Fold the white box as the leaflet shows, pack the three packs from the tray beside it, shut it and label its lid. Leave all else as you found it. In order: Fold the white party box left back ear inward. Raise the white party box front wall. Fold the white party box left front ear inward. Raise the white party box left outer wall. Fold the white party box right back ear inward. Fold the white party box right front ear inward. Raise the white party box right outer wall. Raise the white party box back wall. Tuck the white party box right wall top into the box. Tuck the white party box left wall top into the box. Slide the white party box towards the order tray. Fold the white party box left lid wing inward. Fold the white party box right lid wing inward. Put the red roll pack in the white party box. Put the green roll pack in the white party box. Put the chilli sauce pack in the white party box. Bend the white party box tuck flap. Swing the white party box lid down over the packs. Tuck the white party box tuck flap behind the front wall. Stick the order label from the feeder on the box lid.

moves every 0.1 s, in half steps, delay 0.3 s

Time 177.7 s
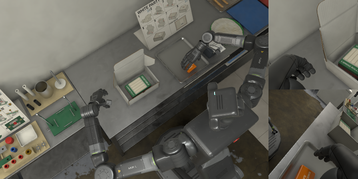C566 R580846444500600501423501436096t515487623i521607624m504608624r488609620l472605602e660774428 L446815371532594512524504403064t515493624i521414625m504414626r488414621l472411609e457784268

Rt500504501i500497501m500499500l500499501
Rt500502500i500499500m500499500r500499500l500504498
Rt500502501i500499500m500499500r500499500l500500501
Rt500505501i500496500m500498500l500498501
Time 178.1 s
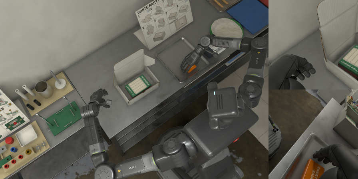C566 R580856445501600500422501437096t515491624i521601626m504602625r488603622l472601603e658777428 L446815371532594511524503403064t515493624i521414625m504414626r488414621l472411609e457784268

Rt500502500i500502499m500495500r500495500l500498501
Rm500495500r500495500l500497502
Rt500500499m500495500r500495500l500495502
Rt500502499m500495500r500495500
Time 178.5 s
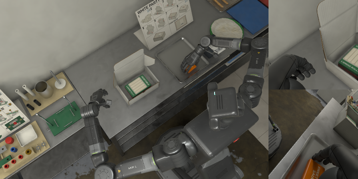C566 R580856444500600500422501437087t515496625i520595627m504601625r488601622l472601604e658778428 L446815371532594511524504403064t515493624i521414625m504414626r488414621l472411609e457784268

Rt500503500m500495500r500495500l500498501
Rt500504500m500495500r500495500l500497501
Rt500505500i501509498m500495500r500495500l500492502
Rm500495500r500495500l500497501
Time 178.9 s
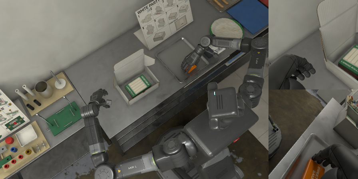C566 R580856444500600500422501437082t515498625i520595627m504594625r488595622l472595607e658777428 L446815371532594511524504403064t515493624i521414625m504414626r488414621l472411609e457784268

Rt500499500m500499500r500495500l500495501
Rt499505501i500501500r500503500l500504499
Rt500512501i500497501m500498500
Rt500516501i500494502m500497500r500503500
